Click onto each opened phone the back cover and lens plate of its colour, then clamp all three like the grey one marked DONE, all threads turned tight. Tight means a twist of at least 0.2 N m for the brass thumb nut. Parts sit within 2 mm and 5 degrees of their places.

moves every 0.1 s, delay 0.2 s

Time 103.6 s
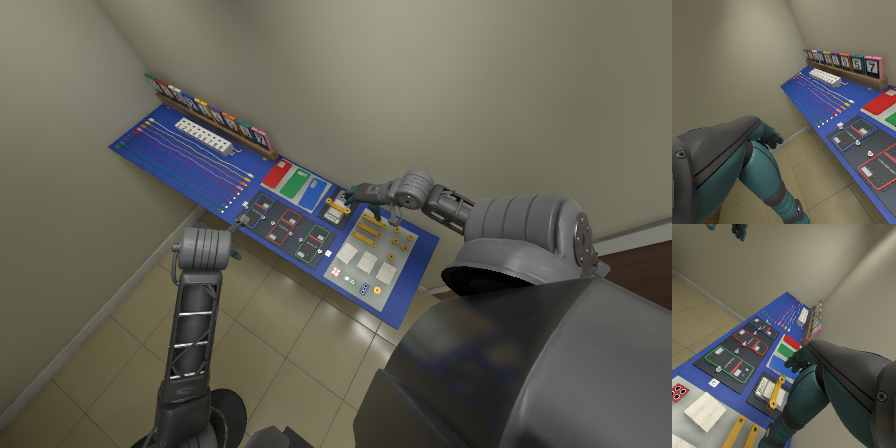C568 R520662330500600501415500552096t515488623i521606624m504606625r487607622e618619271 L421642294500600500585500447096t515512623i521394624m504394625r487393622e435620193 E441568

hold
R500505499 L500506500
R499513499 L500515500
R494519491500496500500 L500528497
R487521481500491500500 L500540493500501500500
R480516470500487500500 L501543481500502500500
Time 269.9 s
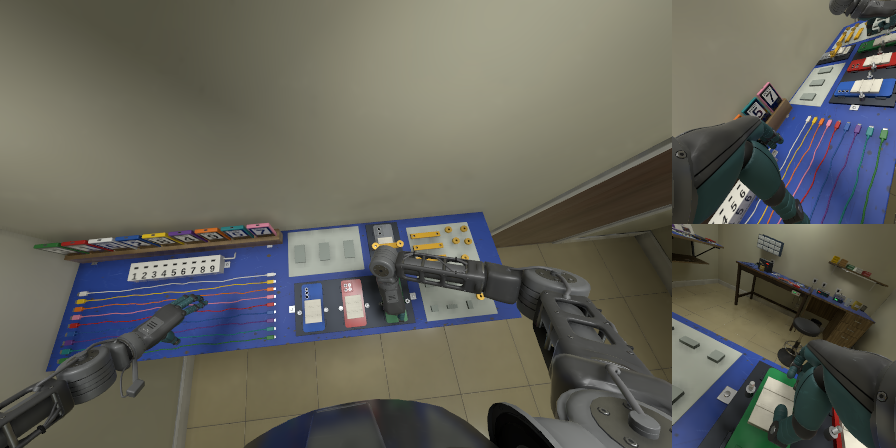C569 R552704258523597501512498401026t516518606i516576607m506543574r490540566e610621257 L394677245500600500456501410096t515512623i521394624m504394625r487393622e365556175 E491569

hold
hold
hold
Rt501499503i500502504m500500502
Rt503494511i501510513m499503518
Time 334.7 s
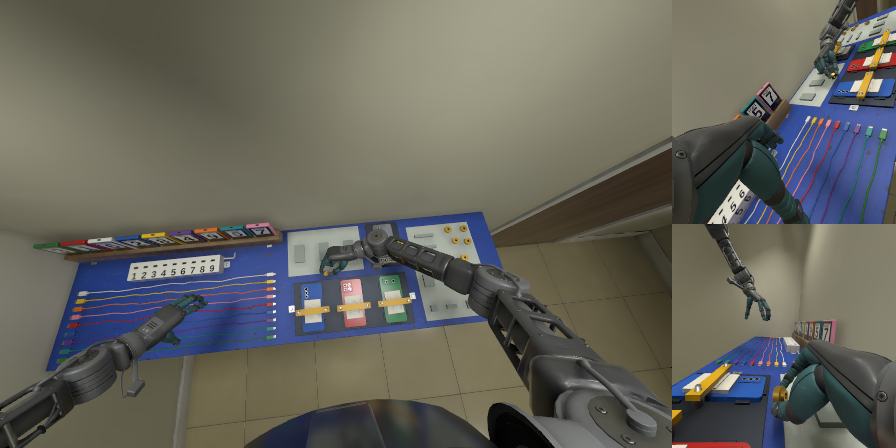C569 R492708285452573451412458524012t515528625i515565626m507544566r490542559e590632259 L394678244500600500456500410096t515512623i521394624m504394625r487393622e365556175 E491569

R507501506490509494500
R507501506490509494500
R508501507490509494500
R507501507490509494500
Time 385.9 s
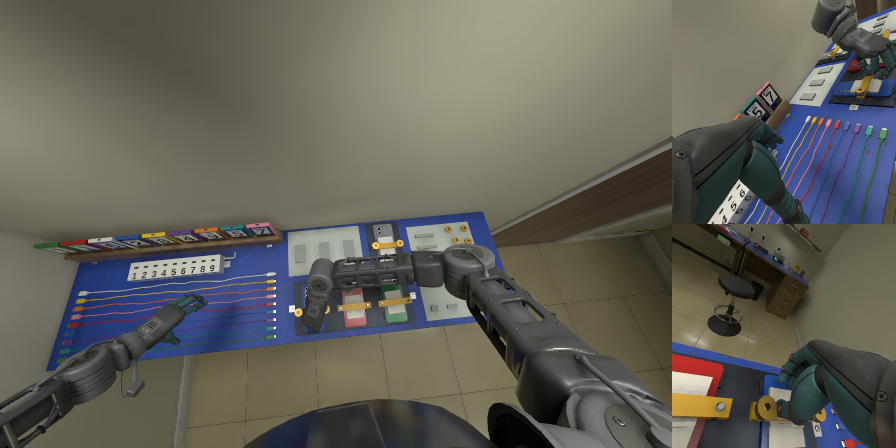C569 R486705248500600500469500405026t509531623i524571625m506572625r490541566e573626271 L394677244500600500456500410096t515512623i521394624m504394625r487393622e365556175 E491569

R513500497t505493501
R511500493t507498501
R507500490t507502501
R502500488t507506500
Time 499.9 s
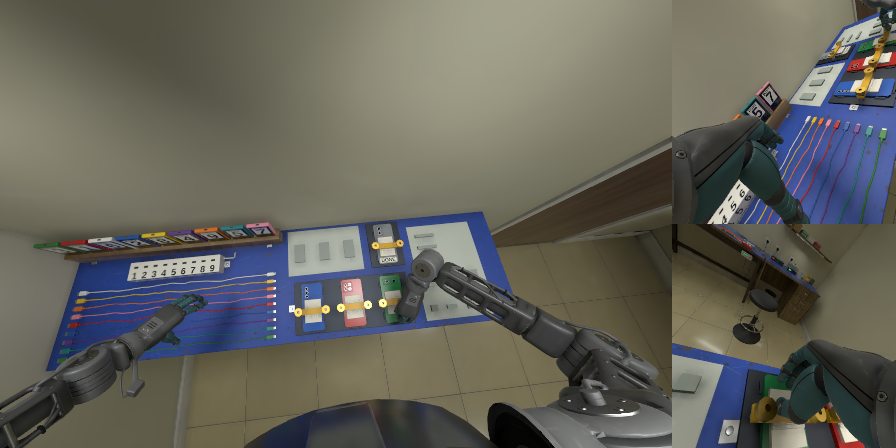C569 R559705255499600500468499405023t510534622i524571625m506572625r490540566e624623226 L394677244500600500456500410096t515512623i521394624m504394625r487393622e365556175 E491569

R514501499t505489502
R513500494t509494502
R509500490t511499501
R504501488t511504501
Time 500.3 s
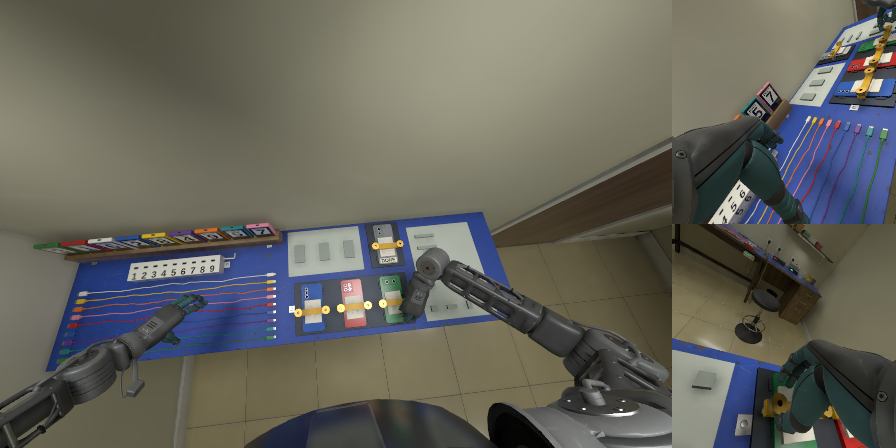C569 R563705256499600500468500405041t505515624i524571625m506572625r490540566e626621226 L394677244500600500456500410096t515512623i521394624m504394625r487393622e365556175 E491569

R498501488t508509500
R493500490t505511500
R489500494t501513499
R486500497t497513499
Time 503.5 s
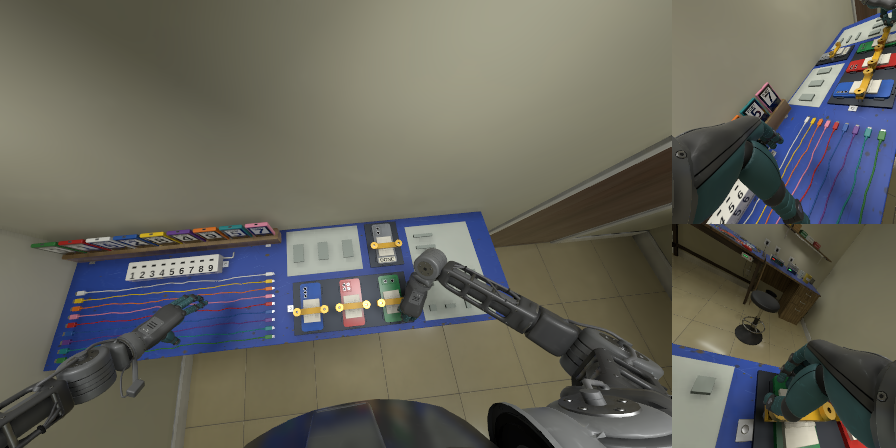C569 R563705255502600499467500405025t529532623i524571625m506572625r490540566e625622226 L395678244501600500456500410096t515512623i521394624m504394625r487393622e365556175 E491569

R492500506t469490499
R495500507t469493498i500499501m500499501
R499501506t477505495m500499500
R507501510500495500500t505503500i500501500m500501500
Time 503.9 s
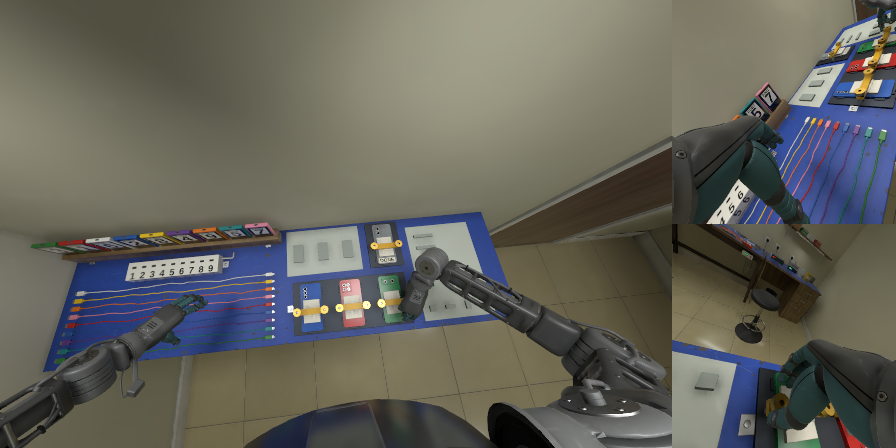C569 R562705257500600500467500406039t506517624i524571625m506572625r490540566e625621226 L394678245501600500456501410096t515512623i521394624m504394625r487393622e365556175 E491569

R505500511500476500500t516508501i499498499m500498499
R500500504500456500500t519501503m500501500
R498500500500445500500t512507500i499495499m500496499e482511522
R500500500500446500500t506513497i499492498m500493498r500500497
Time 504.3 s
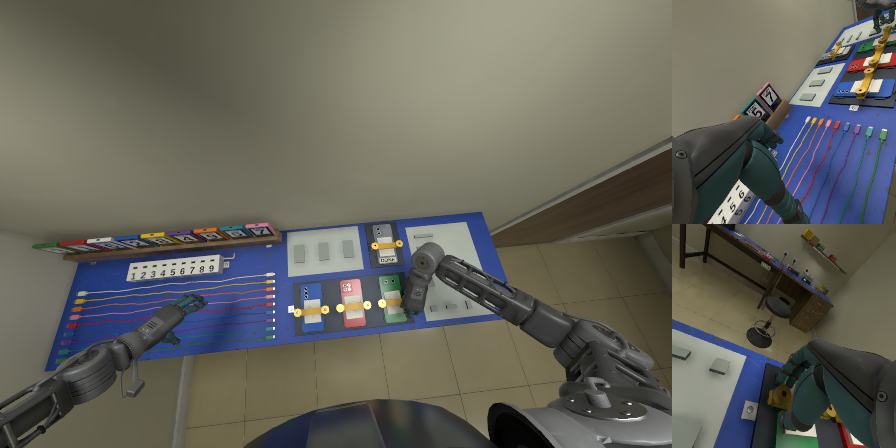C569 R564706259499600500490500401032t507524623i524570625m506571625r490540566e624622230 L394678244501600500456500410096t515512623i521394624m504394625r487393622e365556175 E491569

R500500500500466500500t503521495i499489498m500490497
R500499500500487500500t502515496i500493499m500493498r500500497
Rt500494502i501504501m500504502r500500503
R501500499t500492502i501505501m500505502
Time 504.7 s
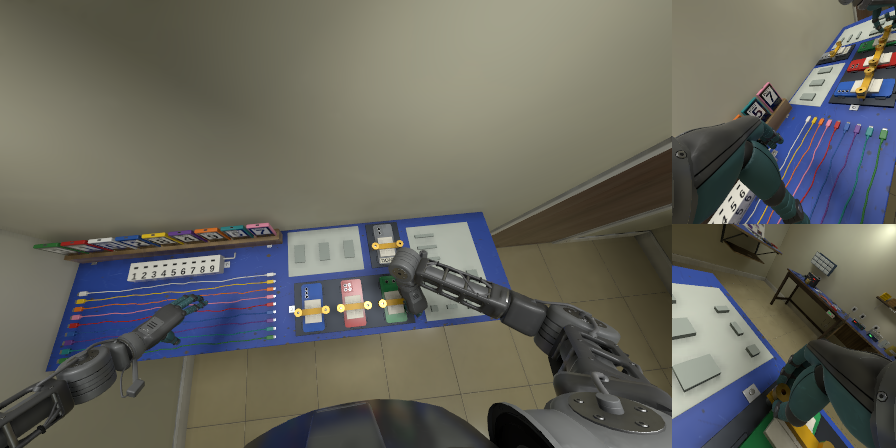C569 R564706260500600500548500413021t515530623i523565624m506565623r490540563e618625237 L394677244500600500456500410096t515512623i521394624m504394625r487393622e365556175 E491569

R501500498t499490502i501508501m500508502r500500503
R504500493t500494501i500504501m500504501e506494501
R508499489t500499500i500501500e511489502
R512499492m500499500e511488501
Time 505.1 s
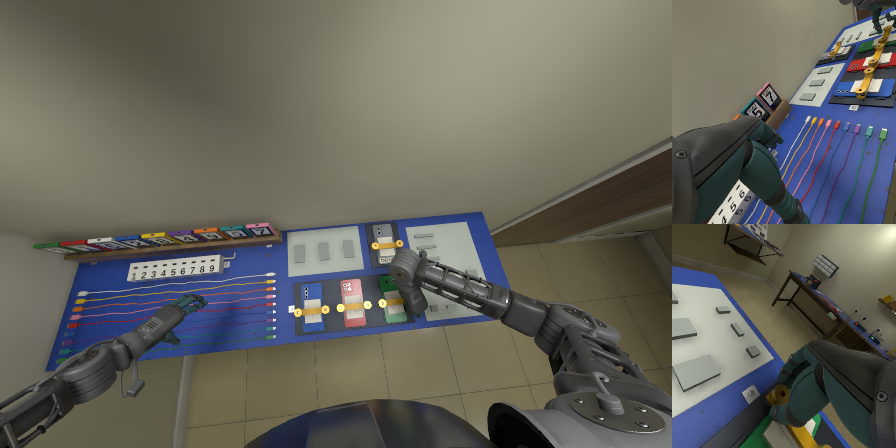C569 R564706259500600499549500413035t515522625i524571626m506571626r490540566e618625238 L394678244500600500456500410096t515512623i521394624m504394625r487393622e365556175 E491569

R513500497t501505499
R513500496t502509499
R511501493t502511498
R507501489t501513498
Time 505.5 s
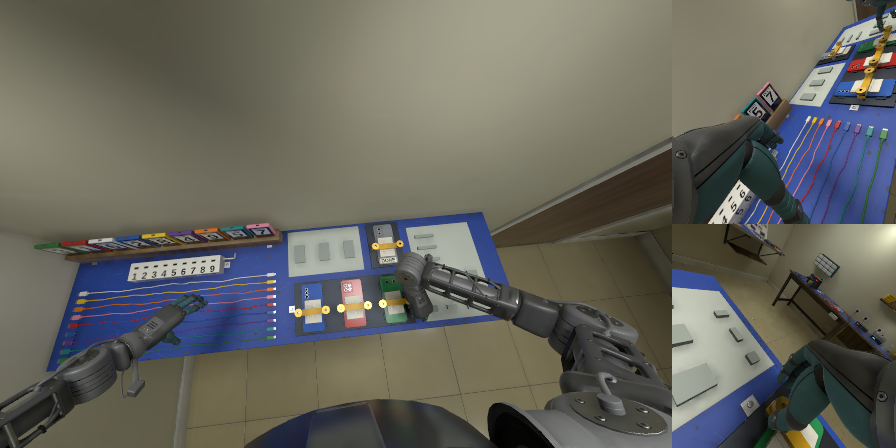C569 R568706257499600500549500413042t514514625i524571625m506571626r490540566e622621238 L394678244500600500456500410096t515512623i521394624m504394625r487393622e365556175 E491569

R502500487t499513498
R497500486t497511498
R492500488t495507499
R487501492t494504499
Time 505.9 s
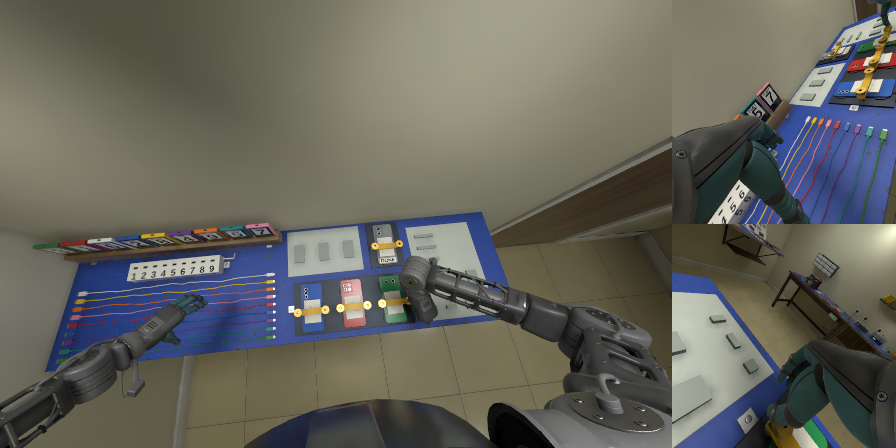C569 R571706253500600500549500413032t520524624i524571625m506571626r490540566e624619236 L394678244501600500456500410096t515512623i521394624m504394625r487393622e365556175 E491569

R486501497t495499500
R487500502t496495501
R489500506t497492502
R493501510t498490502
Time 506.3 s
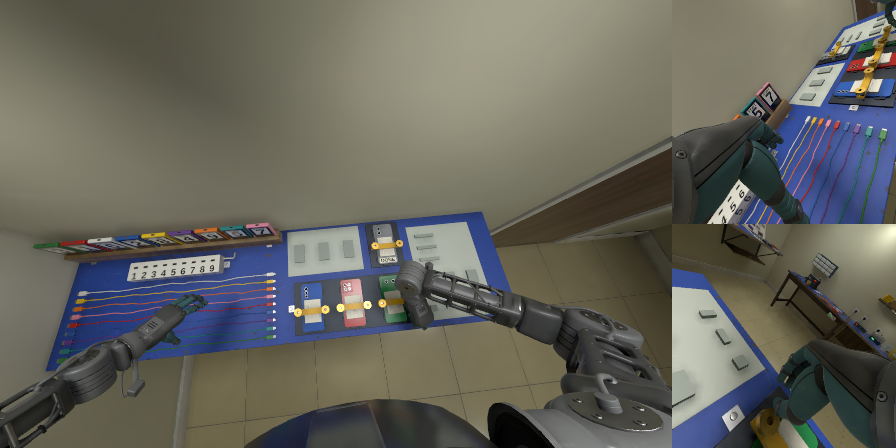C569 R567706250500600499549500413024t515533622i524571625m506571626r490540566e623621236 L394678244500600500456500410096t515512623i521394624m504394625r487393622e365556175 E491569

R498501512t500488502
R503501514t502487502
R506500514t505489502i500499500m500499499
R504500516t508492502
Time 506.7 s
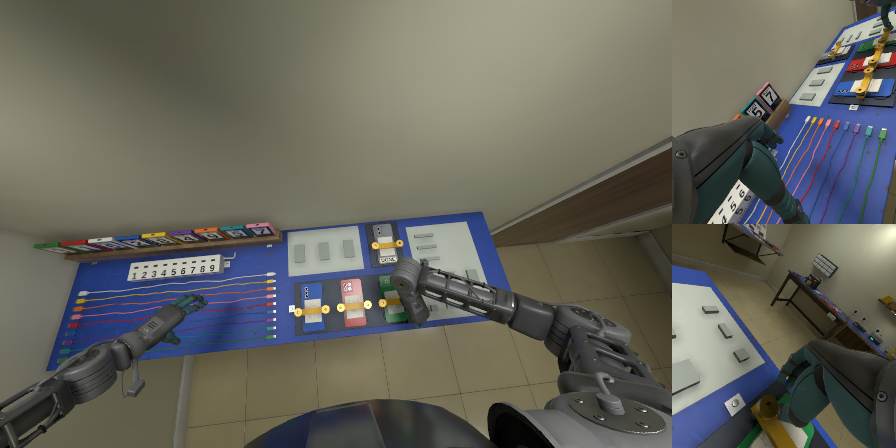C569 R564706253499600499549499413029t509528623i524571625m506571626r490540566e621623237 L394678244500600500456500410096t515512623i521394624m504394625r487393622e365556175 E491569

R500500515500499499500t509500501
R497500509500488500500t505510499i499497499m500497499r500500499e494501513
R497500503500477500500t502518497i499494499m500494499r500500497e496495520
R500500501501482500500t500504500i500499500m500499501r500500501
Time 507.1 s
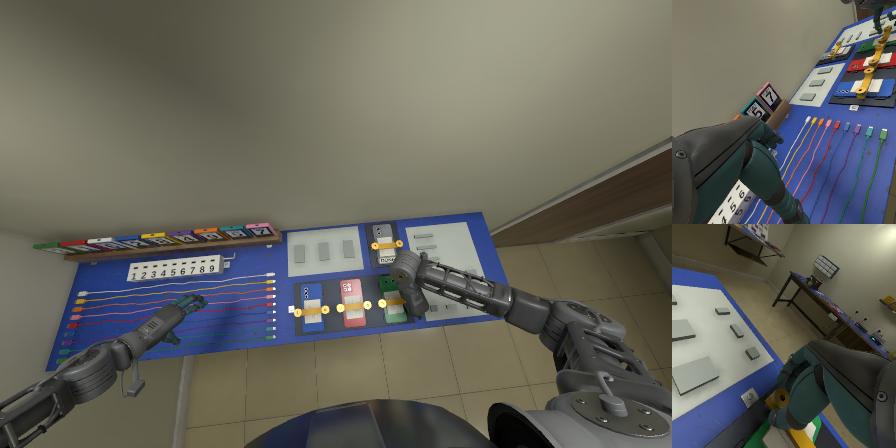C569 R564706259500600499551499414037t515519625i524570625m506570625r490540566e619623239 L394678244501600500456500410096t515512623i521394624m504394625r487393622e365556175 E491569

R501500501500493500500t500505499i500498500m500499500r500500501
Rt499496501i500503501m500503501
hold
Ri500496500m500496500
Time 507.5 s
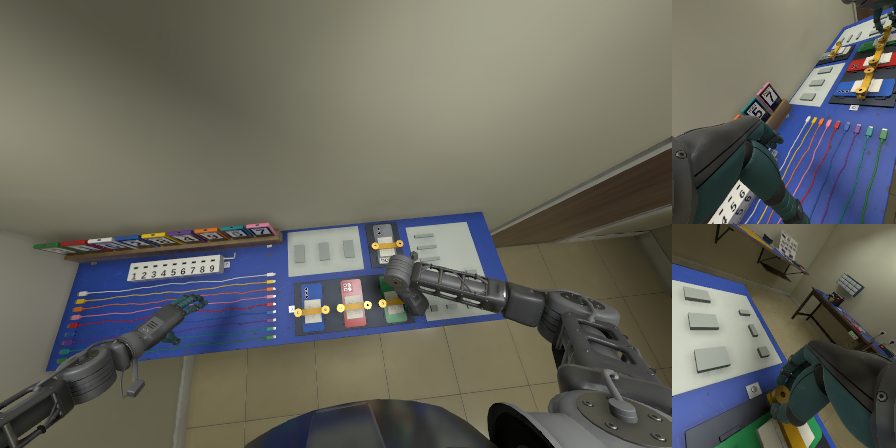C569 R564706259500600499568500426026t515526624i523567625m506567625r490540566e618622245 L394678244500600500456500410096t515512623i521394624m504394625r487393622e365556175 E491569

R500500499t500499500m500495500e501497504
R500500499500503500500i500494500m500495500e502494507
R500500500500520500500t500505499i500499500m500501500e506493503
R500500499500539500500t501511498i500498499m500499499r500500498
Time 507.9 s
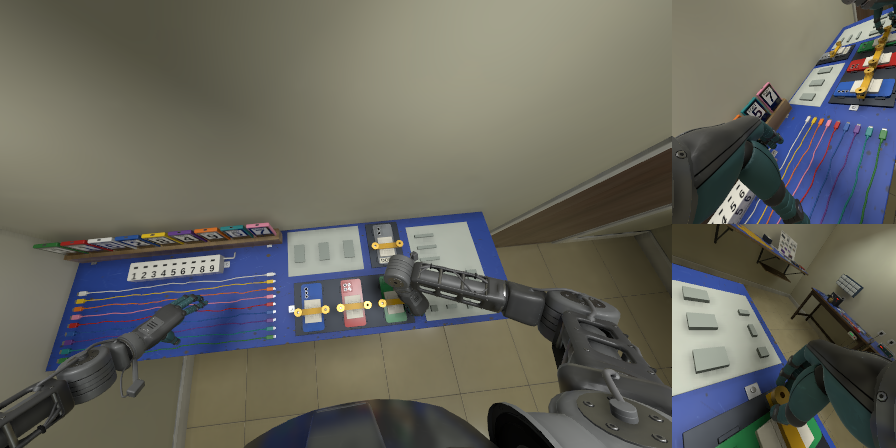C569 R564706259500600499567500426025t515524625i523564625m506564625r490540566e618622245 L394678244500600500456500410096t515512623i521394624m504394625r487393622e365556175 E491569

R499500500500548499500t501517496i499495498m500496498r500500497
R500500499499550499500t503519495i499493497m500493497
R500500499499550500500i499493498r500500497e518490478
R501500499500550500500i499492498r500500497
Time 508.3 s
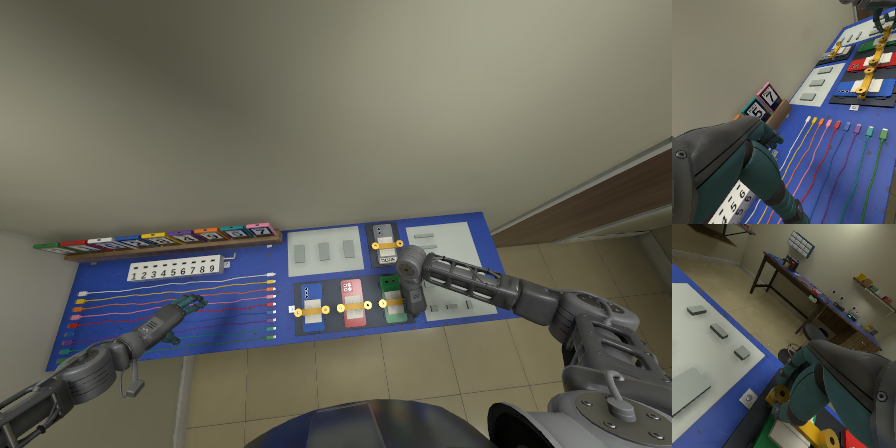C569 R563706259500600500519500402020t513528624i523563625m506563624r490540564e622619244 L394677244500600500456500410096t515512623i521394624m504394625r487393622e365556175 E491569

R500500499500550500500
R500500499500550500500r500500497
R500500499499550500500t505516496
R500500499499550500500
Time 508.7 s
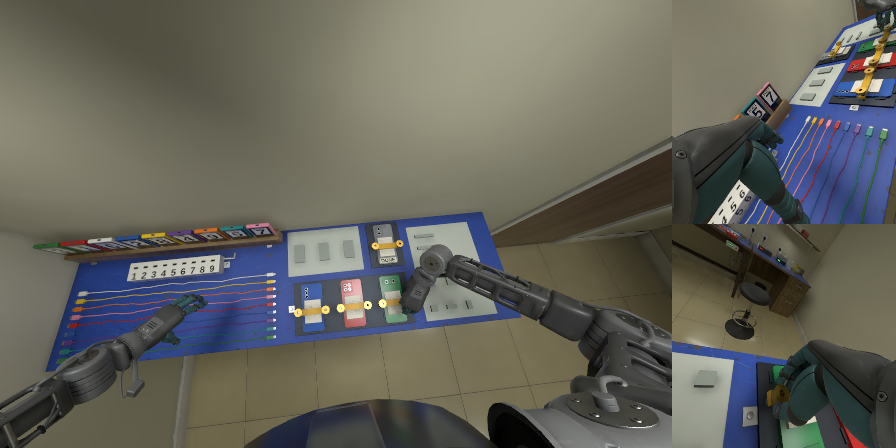C569 R563706259500600500449500414019t513529624i524563625m507562624r490540561e629614235 L394678244501600500456500410096t515512623i521394624m504394625r487393622e365556175 E491569

R500500499500551500500r500501498
R500500499500550500500
R500500499500545500500
R500500501501540500500t507516495m499494498r500501498
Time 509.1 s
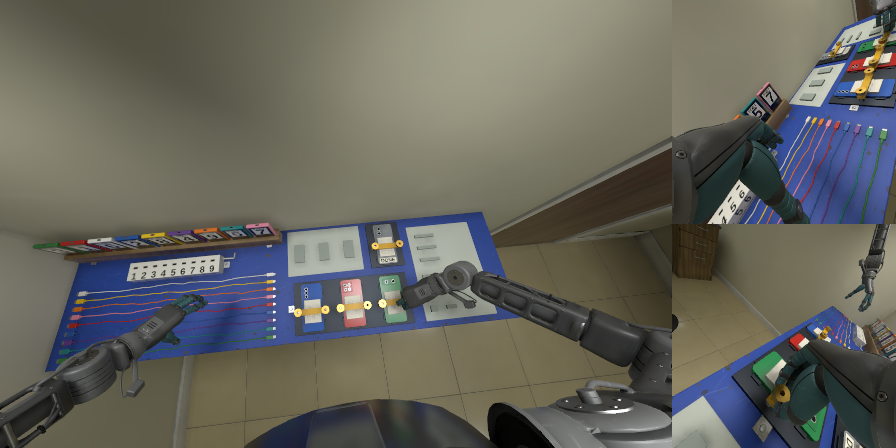C569 R563706259500600499405500469019t512529624i524563625m507563624r490541558e637604226 L394678244501600500456501410096t515512623i521394624m504394625r487393622e365556175 E491569

R500500501501527500500t505510498i499496499m499496499r500501499e504492489
R500500501501500500500t501501500i500499500m500499500r500500501
R500500501500476500500t500498500i500502500m501501500r500499501
R501500501500464501500t500496500i500504500m501503500
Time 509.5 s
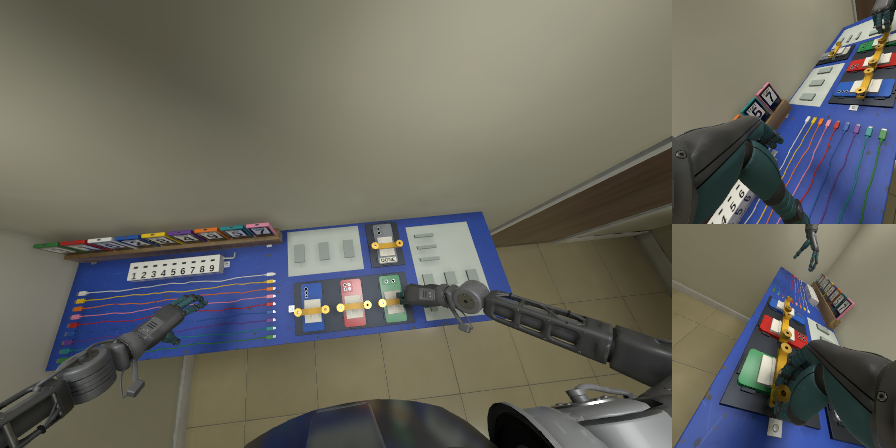C569 R564706259500600499401500515019t512529624i524562625m506564625r490542556e641596222 L394678244501600500456500410096t515512623i521394624m504394625r487393622e365556175 E491569

R501500500500455501500t499496500m500504500
R500500499500448501500t503505499i499497499m499499500r500499508
R498500499500445500500t504513498i499493499m499494499r500499506
R498500499500445500500t504519496i498490498m499491498r500500502
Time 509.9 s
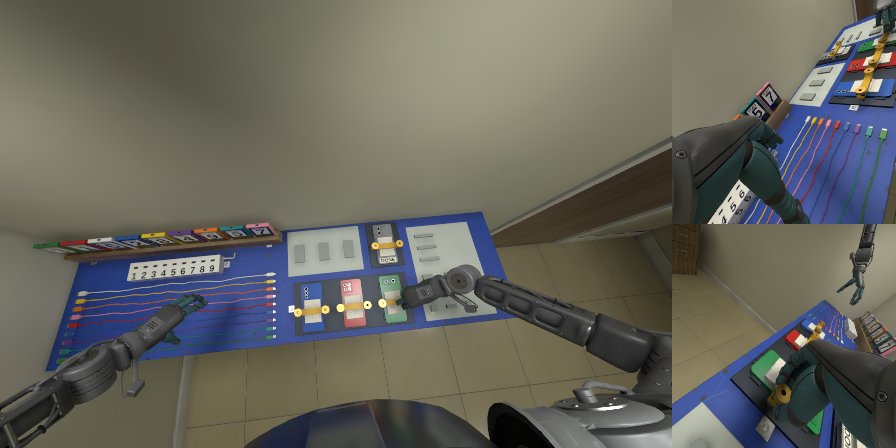C569 R564706259500600500408500460027t512525624i524566625m507567625r490541557e638602225 L394678244500600500456500410096t515512623i521394624m504394625r487393622e365556175 E491569

R499500498500445500500t502518495m500493498r500500497
R499500498499458500500t499517495i499491497m500495498
R498500498499497500500t497517495r500501497
R499500498499534499500t495516495r500501497
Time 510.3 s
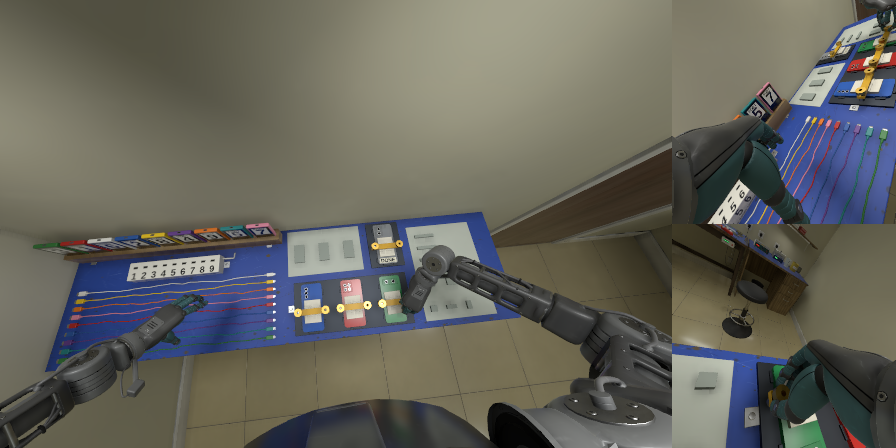C569 R564706259499600500462500407019t518529624i524563625m506563624r490540561e630614233 L394678244500600500456500410096t515512623i521394624m504394625r487393622e365556175 E491569

R499500498499552499500i498492498
R498500499500556500500
R497500500500556500500t504516495m500493498r500501498
R498500500500554500500
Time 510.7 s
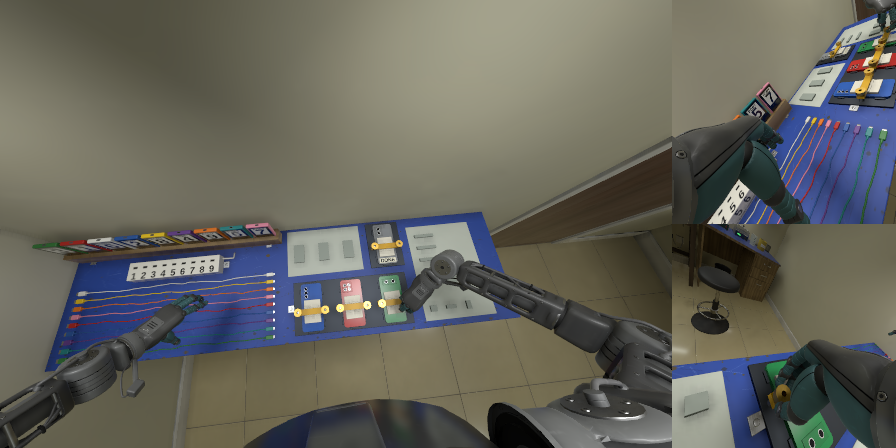C569 R564706259500600499426500433019t509530624i524562625m506565624r490541558e633611230 L394678244501600500456500410096t515512623i521394624m504394625r487393622e365556175 E491569

R499500501500548500500t509516496m500494498
R499500502500543500500
R500500500500533500500t506508498i499496499m500498499e505490486
R500500499500518500500t501500500i500499500m500501501
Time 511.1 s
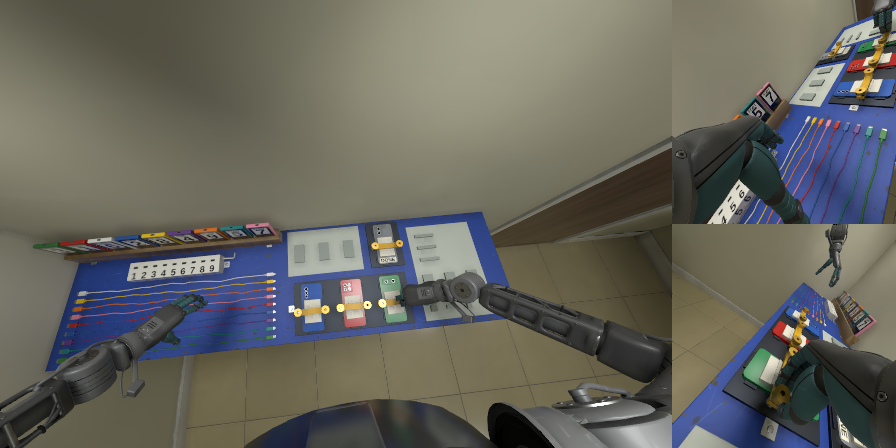C569 R563706260500600499400500500016t507531623i524563625m506562624r490542556e640600222 L394678244501600500456500410096t515512623i521394624m504394625r487393622e365556175 E491569

Rt500496500i500501499m500505501
Rt501494501i500503500m500507501
Rt501495500i500504500
hold
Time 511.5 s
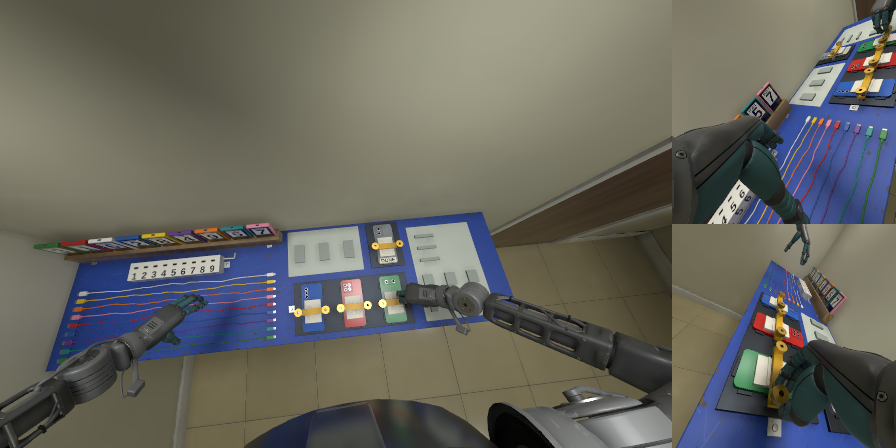C569 R563706260500600499403500523020t505529623i524564625m506564625r490542556e641598219 L394678244500600500456500410096t515512623i521394624m504394625r487393622e365556175 E491569

Rt503498500i500503500m500502500r500499503
hold
Rt503499501r500499504
Rt504499501i500501500r500499505
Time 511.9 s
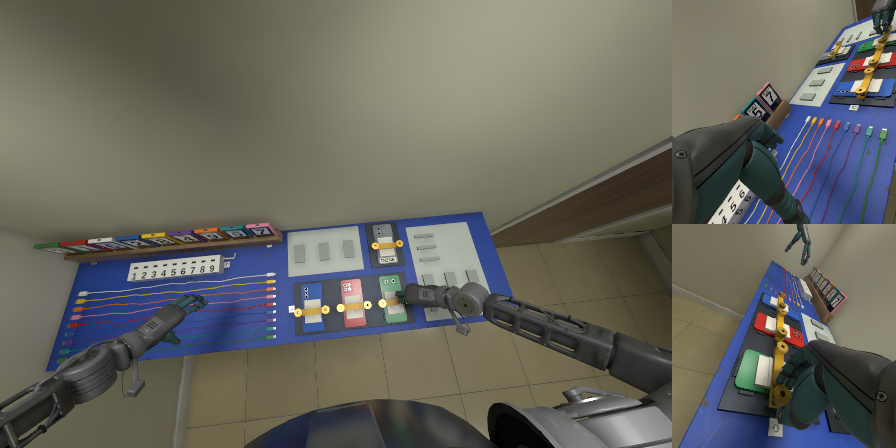C569 R563706260500600499403500523028t508525623i524568625m506569625r490542557e641597218 L394678244500600500456500410096t515512623i521394624m504394625r487393622e365556175 E491569

hold
hold
R500494500
R500489500
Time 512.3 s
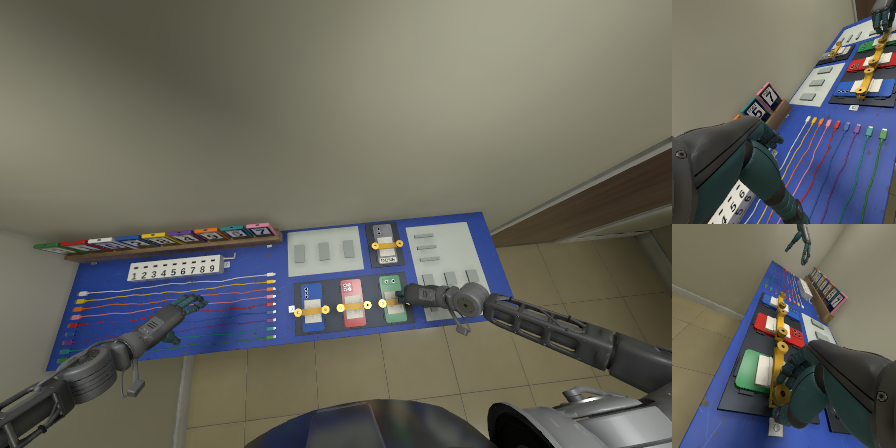C569 R563706260500600499403500523030t512524624i524569625m506569625r490540562e641597218 L394678244500600500456500410096t515512623i521394624m504394625r487393622e365556175 E491569

R501487501t501500500r500500501
R500488501t502500500r500500502
R500493500r500500503
hold
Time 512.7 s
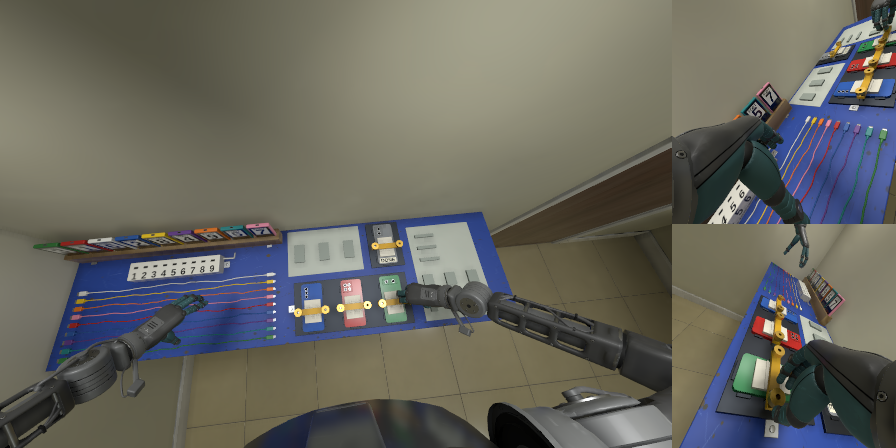C569 R563702260500600499403500523030t513524624i524569625m506569625r490540563e642594220 L394678244501600500456500410096t515512623i521394624m504394625r487393622e365556175 E491569

R500500499t501500500i499501500
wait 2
Rt500496501i499505501m500497498
Rt500485502i498517502m499484487
Rt500473501i496528501m499477470
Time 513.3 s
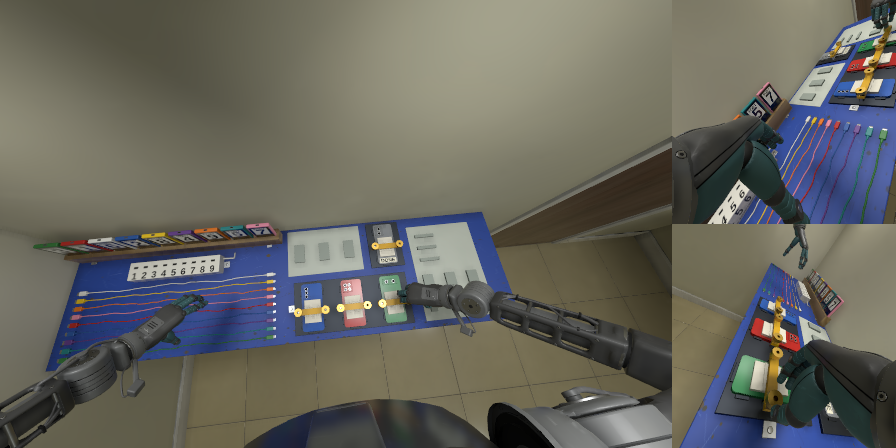C569 R563701259500600499403500523031t515524624i523570625m506569625r490540566e643592221 L394678244500600500456500410096t515512623i521394624m504394625r487393622e365556175 E491569

Rt500469498i495529497m500480460
Rt501477497i494519496m501489467
hold
Rm501498493
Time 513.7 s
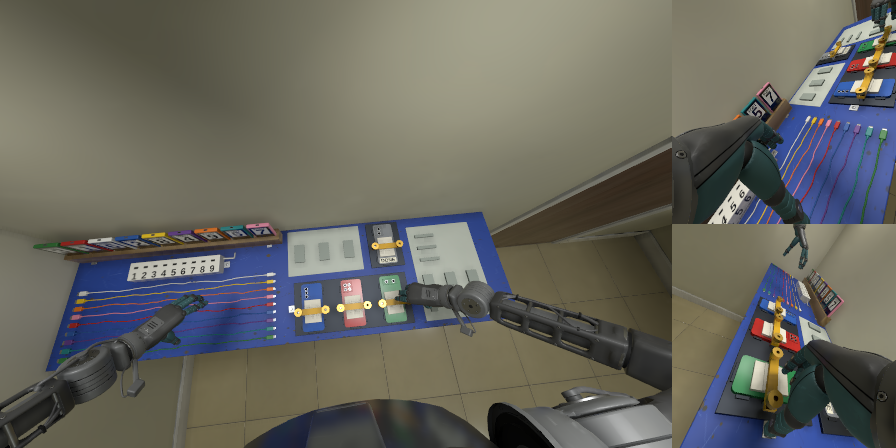C569 R563701259500600499403500523057t515500626i520598627m505546596r490540566e643592221 L394678244500600500456500410096t515512623i521394624m504394625r487393622e365556175 E491569

Rm500500495
R499499500m500501496
R496493500501499500500
R491487499500497500500t499510502i499494501
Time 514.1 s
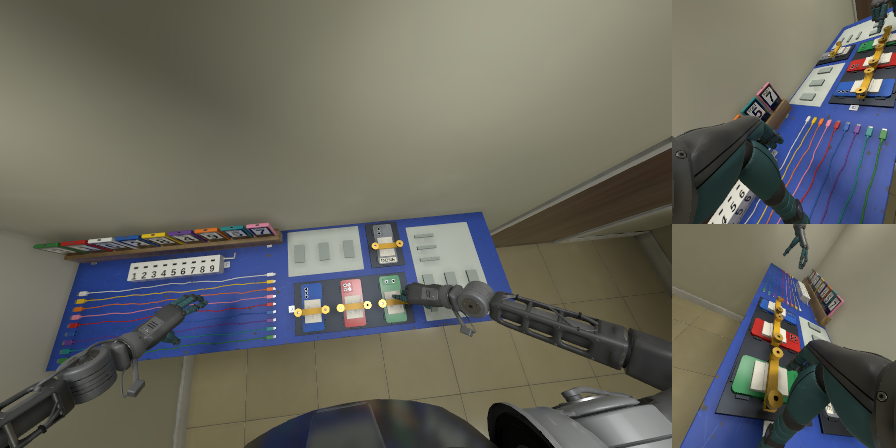C569 R563701259500600499403500523070t515488623i516603625m506543577r490540566e643592221 L394678244500600500456500410096t515512623i521394624m504394625r487393622e365556175 E491569

R480486498500494501500t499516501i499488501
R467490498500491501500t500515500
R455494496500488500500t500510495i500494499
R449498495500486500500t500509490i500494491
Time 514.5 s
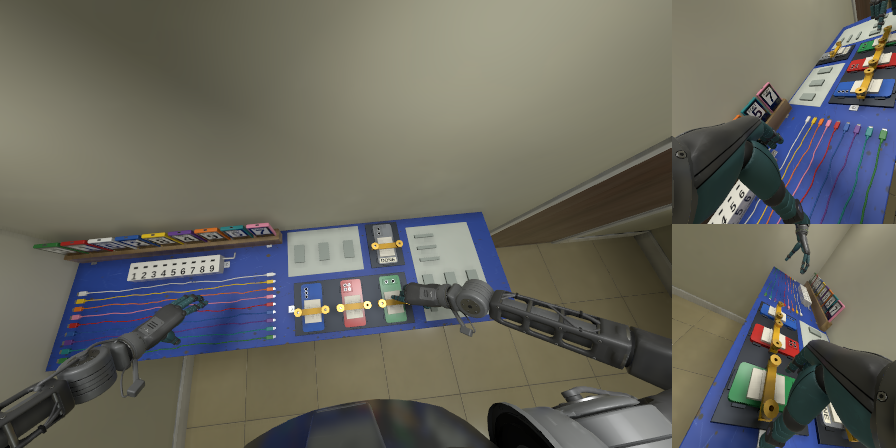C569 R559697259500600500402500518059t515496625i515596627m506544574r490540566e643592221 L394678244501600500456500410096t515512623i521394624m504394625r487393622e365556175 E491569

R447499495500485500500t501511484i501491486
R447499494500485500500t501510486i501490483
R447499494500485501500t500505492i501491489e463547505
R447500494500485501500t500503497i500497495
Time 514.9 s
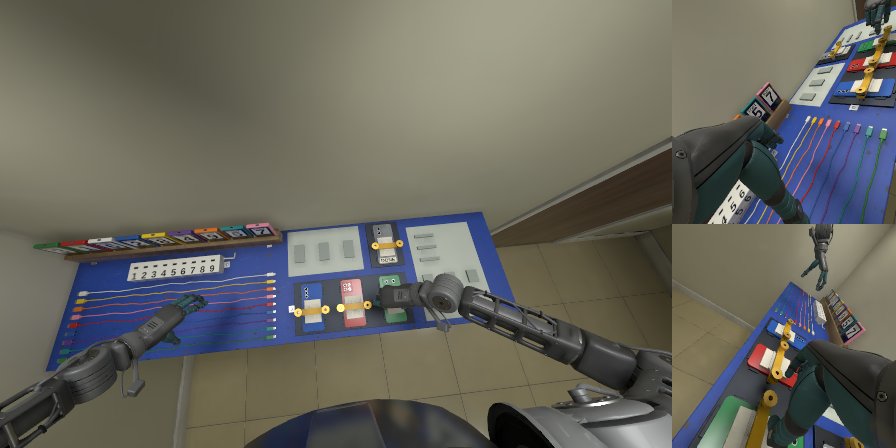C569 R539695257500600499400500499037t516511615i515583619m506544574r490540566e634611219 L394678244500600500456500410096t515512623i521394624m504394625r487393622e365556175 E491569

R447500495500486500500t500503499i500497499
R447499495500486500500t500506499i500498499m500500499r500500499
R447499495500485500500t500502500i500498500m500499500r500500501
R448499494500485500500t500503499i500496499m500500499r500500499
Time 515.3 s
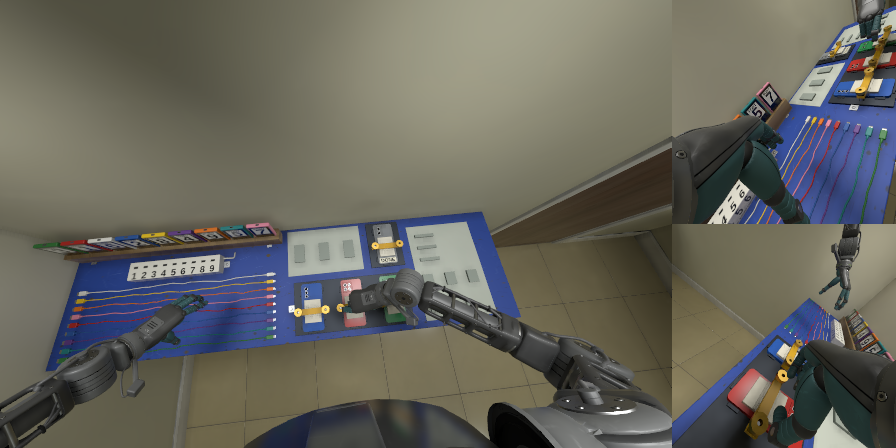C569 R517695255500600500402500478028t516518607i516576608m506544574r490540566e617630223 L394678244500600500456500410096t515512623i521394624m504394625r487393622e365556175 E491569

R447499494500486501500t500498500i500499500m500500501r500500501
R448500494500486501500i500501500
R448500495500485500500
R449500495500486500500i500501500
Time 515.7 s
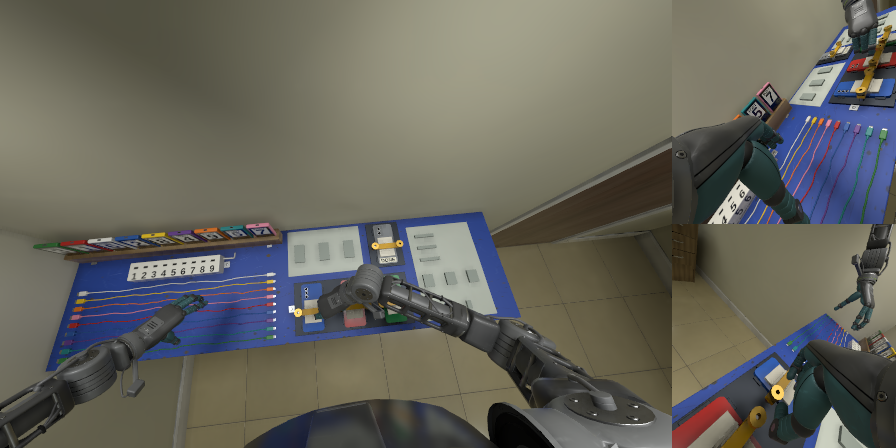C569 R495695253500600500409500458022t516521606i517573607m506543574r490540566e597640231 L394678244500600500456500410096t515512623i521394624m504394625r487393622e365556175 E491569

R455504495500488500500e452506513
R464509495500490501500e460503508
R477512497500493501500e473501504
R487513499500496500500
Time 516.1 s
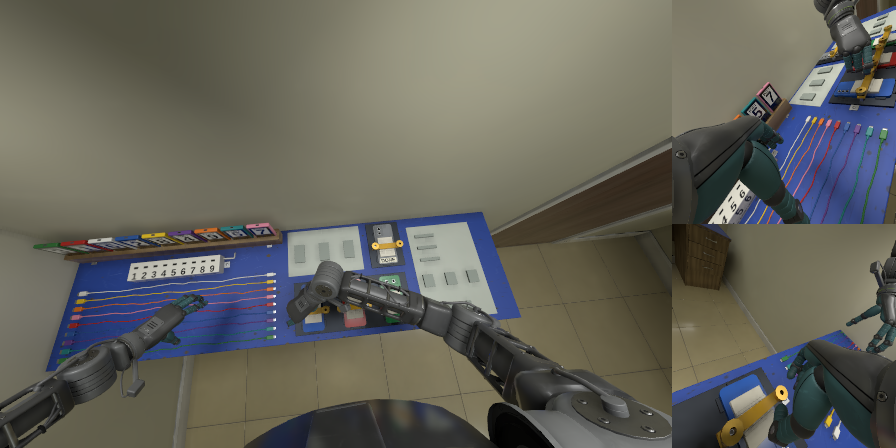C569 R474696251500600499420500440025t516519606i516575607m506544575r490540566e575644240 L394678244500600500456500410096t515512623i521394624m504394625r487393622e365556175 E491569

R496509500
R499503500
hold
Rt501501500
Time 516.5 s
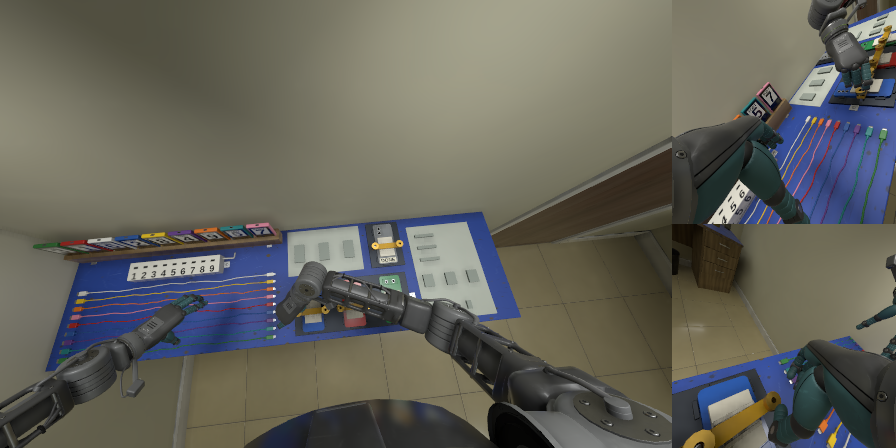C569 R467700250500600499424500435025t516519606i516574607m506544575r490540566e567644241 L394678244500600500456500410096t515512623i521394624m504394625r487393622e365556175 E491569

Rt500503499i500497499m500500499r500500499
Rt500502500i500498500
Rt500504499i500496499
R500501500t501500501i500500501
R500506500t500502499i500497499
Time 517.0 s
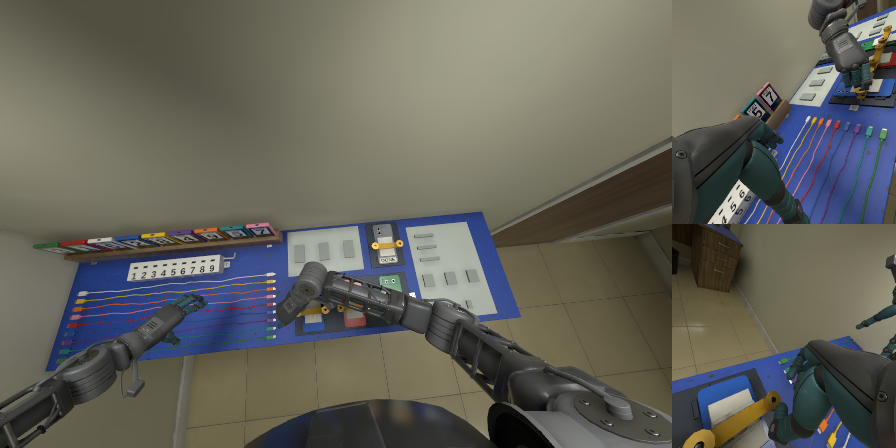C569 R467700250500600499424500435022t516521606i517573607m506544574r490540566e567644241 L394678244500600500456500410096t515512623i521394624m504394625r487393622e365556175 E491569

R500511500t500499501i500501501m500500501r500500501
R500515500t500499500
R500518500
R500517500
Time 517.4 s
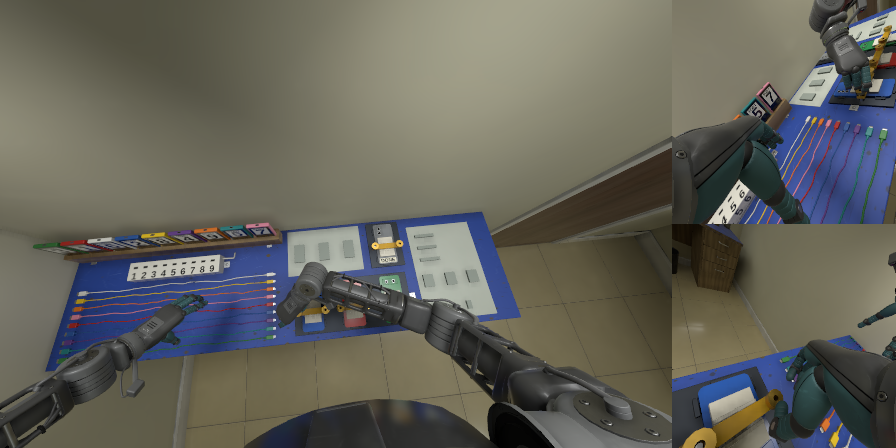C569 R467703250500600499424500435020t516523606i517571607m506544574r490540566e567645241 L394678244500600500456500410096t515512623i521394624m504394625r487393622e365556175 E491569

R500513499
R500507500
R500502500
hold
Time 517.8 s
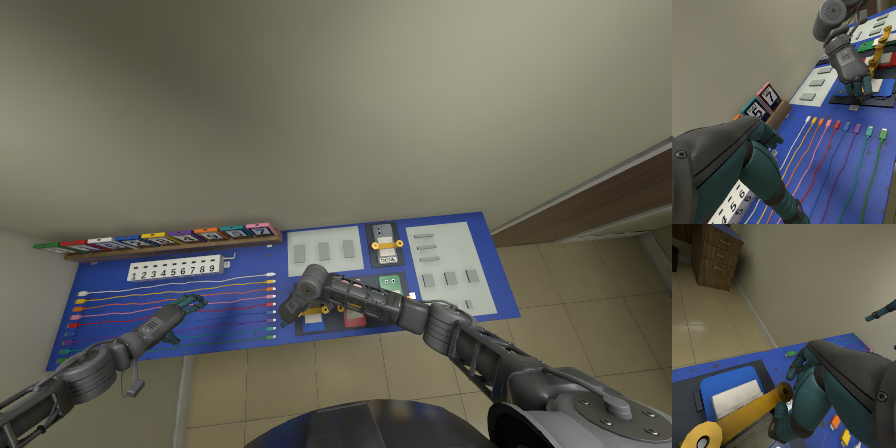C569 R467709250500600499424500435022t517521606i517572608m506544575r490540566e565645240 L394678244500600500456500410096t515512623i521394624m504394625r487393622e365556175 E491569

hold
Rt500502500
R501501500t500504499i500495498m500500499r500500499
Rt500504500i500495500
Rt501506500
Rt501502501i501496501
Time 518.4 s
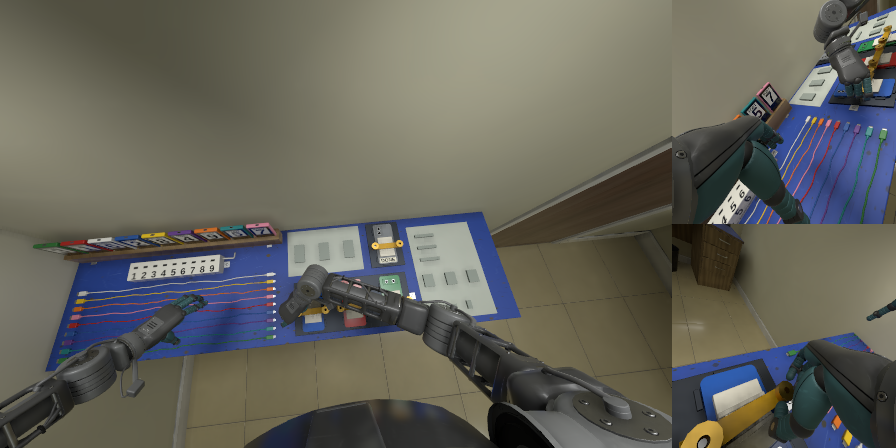C569 R467710250500600499424500435020t517523606i517571608m506544575r490540566e565645240 L394678244500600500456500410096t515512623i521394624m504394625r487393622e365556175 E491569

Rt500499500i500495500m500500501
Rt500501499i501496498m500500501
Rt501511495i502489494m500500498r500500498
Rt502521491i504482489m500500497r500500497
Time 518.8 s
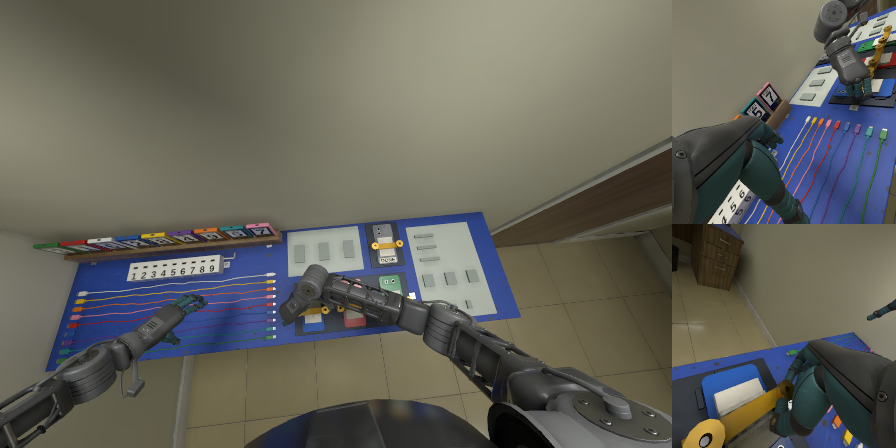C569 R467710250500600499424500435014t517525606i517565608m506543574r490540566e565645240 L394678244500600500456500410096t515512623i521394624m504394625r487393622e365556175 E491569

Rt502521490i504481488m500500497
R500500500500504500500t502522490i504479488m500500497r500500497
R499499500500507500500t503520491i504481490m500500497r500500497
R499499499500508500500t502518492i503482491m500500497
R499499499500508500500t502517493i502483492m500500497r500500497
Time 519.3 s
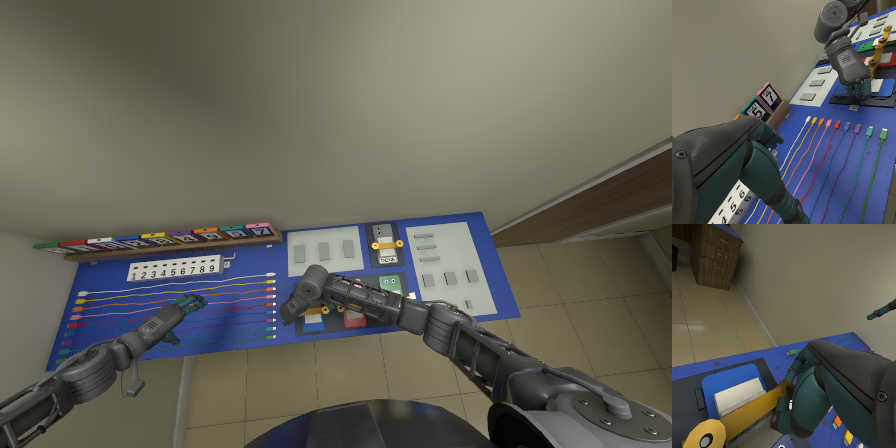C569 R467710250500600499423500436010t517529605i518563606m506543571r490540562e566645239 L394677244500600500456500410096t515512623i521394624m504394625r487393622e365556175 E491569

R499499500500508500500t502515494i502485493m500500497
R500500498500508500500t502513494i498486493m500500497r500501497
R501500497500508500500t504512495i494489494m500500497
R499500500501508500500t505510495i500490495
